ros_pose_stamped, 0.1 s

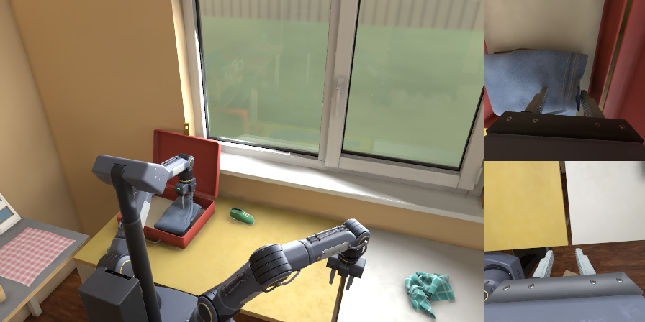R 279 -542 203, 0 10 -100, 1 -100 -10, 44. L 622 256 67, -12 1 -99, 99 -5 -12, 64. Base. Camera -674 -630 1245, 78 35 -52, 39 -92 -3
right_pose: {position: {x: 0.2787, y: -0.5415, z: 0.2029}, orientation: {x: -0.999, y: -0.003, z: 0.000, w: 0.050}}
right_gripper: {position: 0.0438}
left_pose: {position: {x: 0.6217, y: 0.2563, z: 0.0669}, orientation: {x: -0.724, y: -0.687, z: 0.043, w: 0.045}}
left_gripper: {position: 0.0639}
base: {forward: 0.0000, left: 0.0000, turn_left: 0.000}

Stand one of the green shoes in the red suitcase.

right_pose: {position: {x: 0.2787, y: -0.5415, z: 0.2028}, orientation: {x: -0.999, y: -0.003, z: 0.000, w: 0.050}}
left_pose: {position: {x: 0.6236, y: 0.2558, z: 0.0682}, orientation: {x: -0.725, y: -0.687, z: 0.036, w: 0.040}}
base: {forward: 0.0001, left: 0.0000, turn_left: 0.000}
